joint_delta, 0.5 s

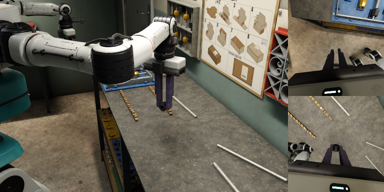R joints 88 93 -85 104 -90 93 14, 353 -512 115, 0 -1 -100, -4 -100 1, 25. L joints 95 19 -106 46 -77 83 1, 625 217 81, 0 0 -100, -42 -91 0, 17. Torso joints 333. Base. Camera -388 -918 552, 75 49 -43, 54 -84 -2

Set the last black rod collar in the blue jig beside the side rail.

R502502505513508505500475 B500500500
